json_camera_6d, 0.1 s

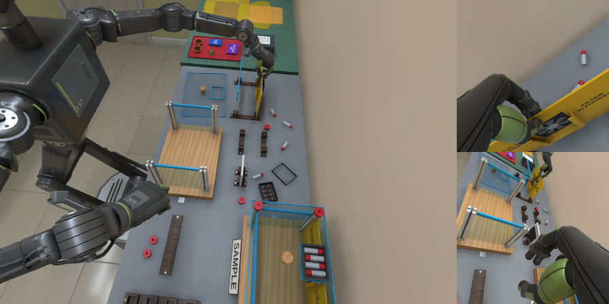R -185 136 599, 2 49 87, 51 -75 41, 32, tips 16 23 124, 24 71 126, 6 70 125, -10 40 66, -21 39 60. L 155 -346 1114, -6 55 83, -99 -11 1, 0, tips 15 -39 124, 23 -52 125, 6 -52 125, -10 -41 58, -22 -41 52. Base. Camera 892, 3 -55 -83
{"right": {"position": [-0.185, 0.136, 0.599], "rotation": [-0.859, -0.441, 0.261, 0.512, -0.754, 0.411], "gripper": 0.032, "thumb": [0.016, 0.023, 0.124], "index": [0.024, 0.071, 0.126], "middle": [0.006, 0.070, 0.125], "ring": [-0.010, 0.040, 0.066], "little": [-0.021, 0.039, 0.060]}, "left": {"position": [0.155, -0.346, 1.114], "rotation": [-0.096, 0.829, -0.551, -0.994, -0.111, 0.007], "gripper": 0.000, "thumb": [0.015, -0.039, 0.124], "index": [0.023, -0.052, 0.125], "middle": [0.006, -0.052, 0.125], "ring": [-0.010, -0.041, 0.058], "little": [-0.022, -0.041, 0.052]}, "base": [0.000, 0.000, 0.000]}

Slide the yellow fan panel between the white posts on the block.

{"right": {"position": [-0.185, 0.136, 0.599], "rotation": [-0.859, -0.441, 0.261, 0.512, -0.754, 0.411], "gripper": 0.032, "thumb": [0.016, 0.023, 0.124], "index": [0.024, 0.071, 0.126], "middle": [0.006, 0.071, 0.125], "ring": [-0.010, 0.040, 0.066], "little": [-0.021, 0.039, 0.060]}, "left": {"position": [0.156, -0.352, 1.104], "rotation": [-0.096, 0.829, -0.551, -0.994, -0.110, 0.007], "gripper": 0.000, "thumb": [0.017, -0.060, 0.115], "index": [0.021, -0.045, 0.121], "middle": [0.005, -0.043, 0.120], "ring": [-0.011, -0.042, 0.057], "little": [-0.021, -0.041, 0.052]}, "base": [0.000, 0.000, 0.000]}
